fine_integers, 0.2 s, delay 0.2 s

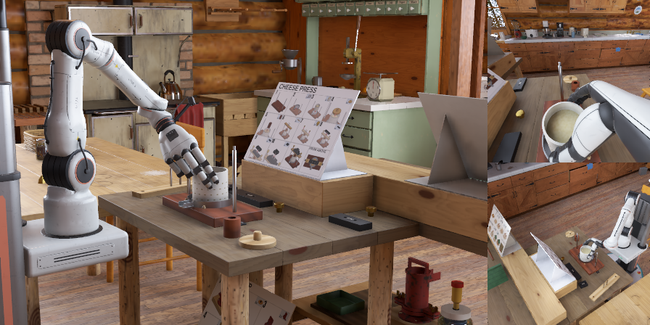R 486 -60 116, 50 -27 -83, -47 -88 0, 121, tips 22 -5 177, 34 137 178, 8 138 178, -14 58 91, -30 55 82. Base. Camera -737 -1873 567, 59 79 -18, 80 -60 0
48570,-5984,11603,27855,-7028,8611,12122,2194,-485,17684,3354,13745,17817,841,13788,17772,-1400,5772,9128,-3021,5454,8226,0,0,0

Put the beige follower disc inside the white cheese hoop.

48585,-5970,14057,27866,-7032,8592,12159,2169,-545,17681,3349,13770,17812,835,13813,17771,-1403,5713,9332,-3022,5510,8413,0,1,0
